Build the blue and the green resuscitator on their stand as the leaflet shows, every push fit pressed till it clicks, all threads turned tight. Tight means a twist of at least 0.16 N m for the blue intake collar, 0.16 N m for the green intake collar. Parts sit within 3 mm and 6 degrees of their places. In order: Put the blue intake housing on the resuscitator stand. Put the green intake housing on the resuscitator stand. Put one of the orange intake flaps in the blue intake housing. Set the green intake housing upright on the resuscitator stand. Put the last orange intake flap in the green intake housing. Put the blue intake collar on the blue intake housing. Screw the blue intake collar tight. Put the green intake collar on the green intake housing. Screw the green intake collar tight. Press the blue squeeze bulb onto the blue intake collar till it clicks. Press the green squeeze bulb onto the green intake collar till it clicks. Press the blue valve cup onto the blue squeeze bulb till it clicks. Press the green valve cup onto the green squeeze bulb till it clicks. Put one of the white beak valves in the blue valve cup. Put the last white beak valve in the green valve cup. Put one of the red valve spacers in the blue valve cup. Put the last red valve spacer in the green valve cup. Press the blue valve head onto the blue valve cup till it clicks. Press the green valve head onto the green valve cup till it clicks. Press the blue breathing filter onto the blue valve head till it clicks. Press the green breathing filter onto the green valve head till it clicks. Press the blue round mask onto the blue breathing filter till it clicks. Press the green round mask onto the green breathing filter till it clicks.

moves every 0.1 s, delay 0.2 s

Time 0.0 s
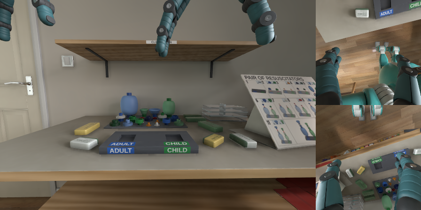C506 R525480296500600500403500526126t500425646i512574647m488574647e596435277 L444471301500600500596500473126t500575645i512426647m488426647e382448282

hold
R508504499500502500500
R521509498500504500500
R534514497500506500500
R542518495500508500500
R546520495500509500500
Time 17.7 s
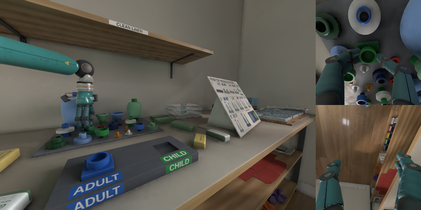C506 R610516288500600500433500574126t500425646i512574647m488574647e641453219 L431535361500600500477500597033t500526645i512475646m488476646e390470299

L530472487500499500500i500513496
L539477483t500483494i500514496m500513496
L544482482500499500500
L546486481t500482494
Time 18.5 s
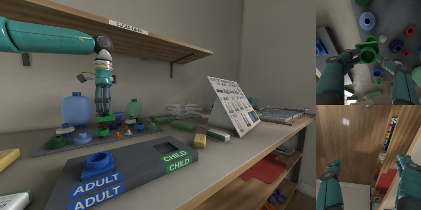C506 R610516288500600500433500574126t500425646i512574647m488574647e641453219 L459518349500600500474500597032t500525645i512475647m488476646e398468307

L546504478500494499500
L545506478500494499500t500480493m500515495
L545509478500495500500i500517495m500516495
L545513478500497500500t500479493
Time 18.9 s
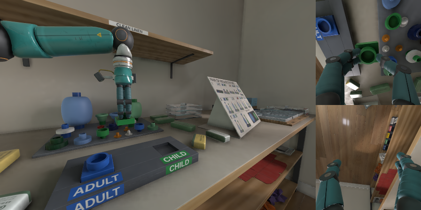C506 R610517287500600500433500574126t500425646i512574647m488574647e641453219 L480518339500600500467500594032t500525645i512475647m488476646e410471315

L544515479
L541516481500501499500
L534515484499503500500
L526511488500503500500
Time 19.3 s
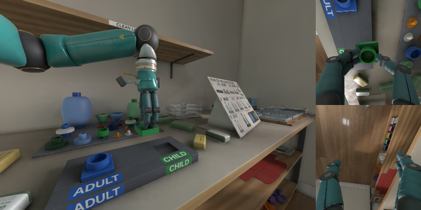C506 R610517288500600500433500574126t500425646i512574647m488574647e641453219 L499524329500600500463500593032t500525645i512475647m488476646e426477322

L514506494
L505502498500501499500
hold
hold
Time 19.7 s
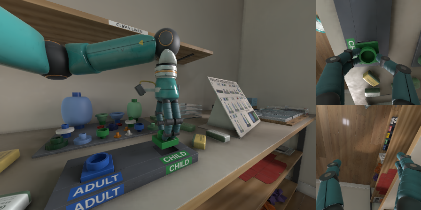C506 R610517288500600500433500574126t500425646i512574647m488574647e641453219 L511529324500600500466500594032t500525645i512475647m488476646e437480324

hold
hold
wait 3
L500506501500501501500
L499511501500502502500
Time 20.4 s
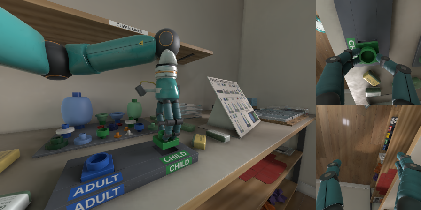C506 R610517287500600500433500574126t500425646i512574647m488574647e641453219 L511529324500600500466500594032t500525645i512475647m488476646e437480324

L499511501
L500509500
L500508500
L500507500
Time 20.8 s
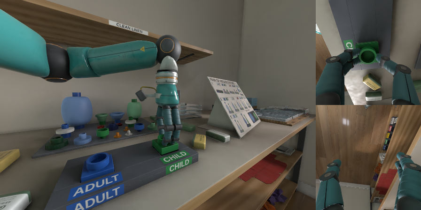C506 R610517287500600500433500574126t500425646i512574647m488574647e641453219 L511533324499600500468500595032t500525645i512475647m488476646e437482324

L500505500
hold
hold
L500501500t500484495i500513496m500512497
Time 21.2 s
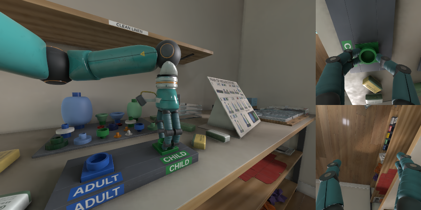C506 R610517288500600500433500574126t500425646i512574647m488574647e641453219 L511535324499600500468500595032t500525645i512475647m488476646e437484324

Lt500495499i500505499m500504499
Lt500501500i500499500m500499500
Lt500502500i500498500m500498500
Lt500503500i500497500m500497500
Lt500503500i500496500m500496500
L500501500t500507500i500491500m500491500
L499497501t500495500i500499500m500503500
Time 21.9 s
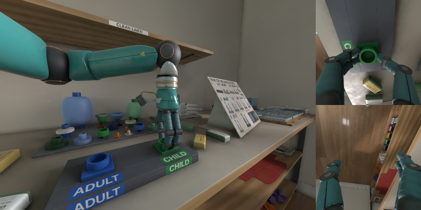C506 R610517288500600500433500574126t500425646i512574647m488574647e641453219 L511535324499600500468500595038t500529646i512473646m488474646e437484324

L495486503500501500500t500495500i500499500m500504500e496488501
L488477509500503500500i500500501m500504500
L474479517500505500500t500497499i500502500
L463485525500505500500t500483494i500514497m500512497
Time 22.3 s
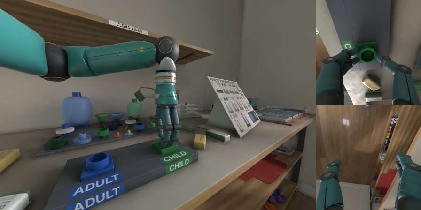C506 R610517288500600500433500574126t500425646i512574647m488574647e641453219 L510532325499600500469500595039t500527646i512470646m488473646e436481324

L455491530499503500500t500483494i500515496m500515496
L455494532500499500500t500489497i500510498m500512498
L456497531500493500500t500509504i500499502m500497502
L456501530500492500500i500496503
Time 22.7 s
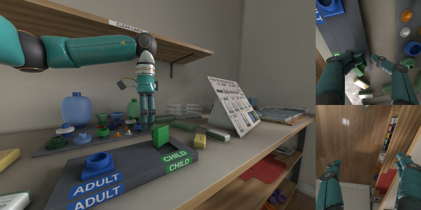C506 R610517288500600500433500574126t500425646i512574647m488574647e641453219 L493524337499600499474501597012t500512641i512481644m488483644e423476321

L456505530501497500500
L458507528501503500500
L465507522500508500500
L476505515500509500500
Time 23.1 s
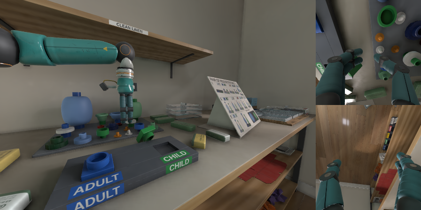C506 R610517288500600500433500574126t500425646i512574647m488574647e641453219 L474526350500600500468500595026t500522645i512479647m488479646e410474315

L489503507
L497501502
hold
hold
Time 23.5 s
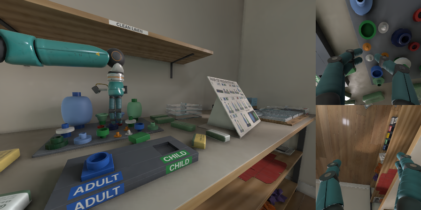C506 R610517288500600500433500574126t500425646i512574647m488574647e641453219 L465527356500600500477501597027t500523645i512478647m488478646e405474312

hold
hold
L500511499t500495500i500505500m500504500
L500521498
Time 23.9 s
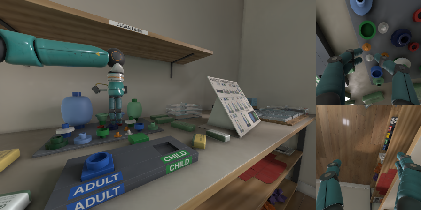C506 R610517288500600500433500574126t500425646i512574647m488574647e641453219 L465527356500600500477500597027t500523645i512478647m488478646e405474312

L499524499i500505500
L500521500t500497500i500504500m500504500
L500517500t500498499i500502499m500501500
L500512500t500496499i500503499m500502500
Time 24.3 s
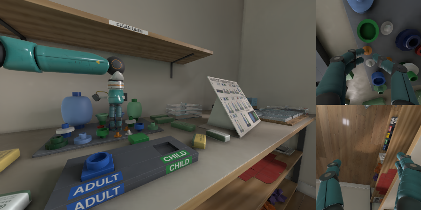C506 R610517288500600500433500574126t500425646i512574647m488574647e641453219 L465536355500600500477500597018t500518645i512483647m488482646e404477312

L500506500500501500500t500499500i500501500m500500501
Lt500497499i500503499m500502499
Lt500501501i500499500m500502500
Lt500499500i500501500
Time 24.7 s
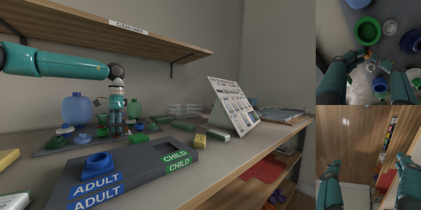C506 R610517288500600500433500574126t500425646i512574647m488574647e641453219 L465540355500600500477500597013t500515645i512486646m488483647e404479312

Lt500499501i500501501m500502501
Lt500496501i500503501m500504501
Li500504500m500505500
Lt500495500i500505500m500506500
Lt500494500i500505500m500506500
Lt500496500i500505500m500506500
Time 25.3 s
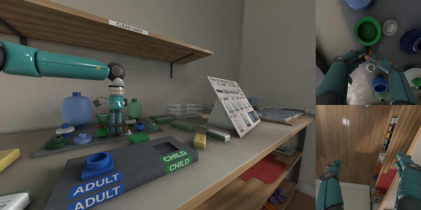C506 R610517288500600500433500574126t500425646i512574647m488574647e641453219 L465540355500600500478500597007t500512646i512488647m488488647e404479312

Lt500498499i500502499m500502499
Lt500495497i500503498m500503498
Li500503498
Lt500494497i500505498m500505498
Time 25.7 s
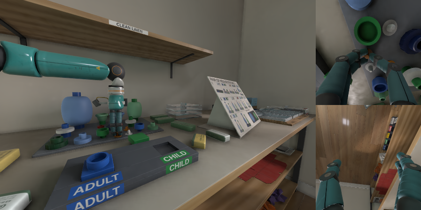C506 R610517288500600500433500574126t500425646i512574647m488574647e641453219 L465540355500600500478500597001t500510647i512491647m488492648e404479312

Lt500494498
hold
hold
L500494500
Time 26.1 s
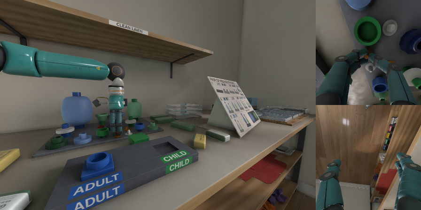C506 R610517288500600500433500574126t500425646i512574647m488574647e641453219 L465540355500600500478500597000t500509645i512491647m488493647e404479312

L500486498
L502479492500502500500e498487499
L504475485500505500500
L508475473500508500500
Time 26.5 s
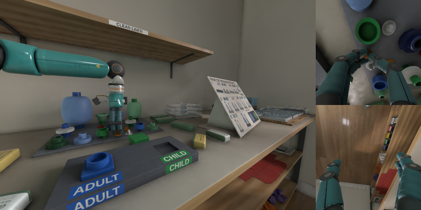C506 R610517288500600500433500574126t500425646i512574647m488574647e641453219 L465537355500600500478500597000t500508646i512491647m488493647e404478312

L512480462500509500500
L514485457500501500500
L514490456499493500500
L514494455499491500500
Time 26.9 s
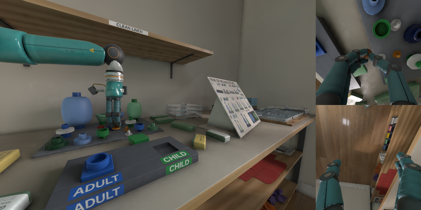C506 R610517287500600500433500574126t500425646i512574647m488574647e641453219 L468527343500600500488500599000t500508646i512491647m488493647e402473310

L515498455500492500500
L514502455
L513505456
L511507463e508503506
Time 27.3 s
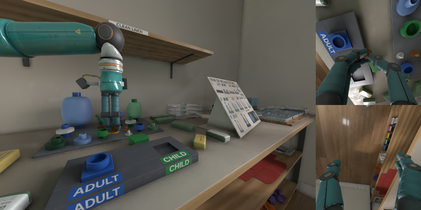C506 R610517287500600500433500574126t500425646i512574647m488574647e641453219 L475524323500600501477499597000t500508646i512491647m488493647e402472310

L508506474e506501505
L504503486
L502501495
L500501499499500500500
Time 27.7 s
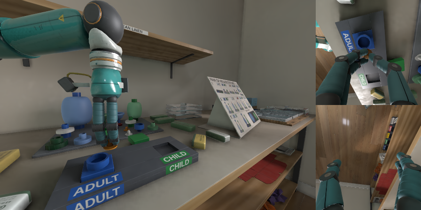C506 R610517288500600500433500574126t500425646i512574647m488574647e641453219 L479527307500600501476499597000t500508646i512491647m488493647e405473312

hold
hold
hold
hold
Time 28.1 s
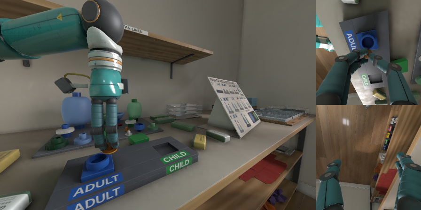C506 R610517287500600500433500574126t500425646i512574647m488574647e641453219 L480527306500600500476500597000t500508646i512491647m488493647e405473313

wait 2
L489503498
L480506496
L484509497
L494510499
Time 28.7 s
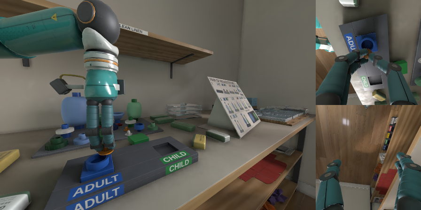C506 R610517287500600500433500574126t500425646i512574647m488574647e641453219 L476528305500600500476500597000t500508646i512491647m488493647e403473311

L499507500
hold
hold
hold
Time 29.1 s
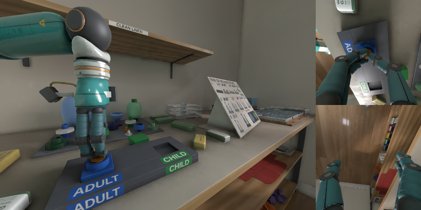C506 R610517287500600500433500574126t500425646i512574647m488574647e641453219 L473531305500600500476500597000t500508646i512491647m488493647e399473308

Lt500496498i500504499m500503499
Lt500501499i500499499m500498499
Lt500507500i500494500m500493500
Lt500509500i500493500m500491500
Li500493500m500491500
